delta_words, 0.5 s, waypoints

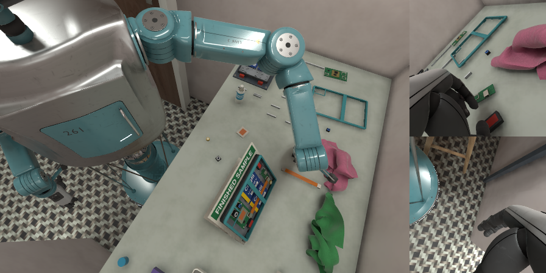R -598 831 163, -46 78 43, 38 61 -70, 96, tips 15 -12 123, 21 106 124, 4 106 125. L 329 674 262, 1 100 3, -49 3 -87, 12, tips 17 -28 106, 17 -66 108, 6 -44 74. Base. Camera 1544, -2 90 44, 100 2 0

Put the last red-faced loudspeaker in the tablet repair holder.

R left 1 tipaway 0 L right 2 down 28 near 2 tipaway 0 close 1t500500500i500501500m500499500 B500500500
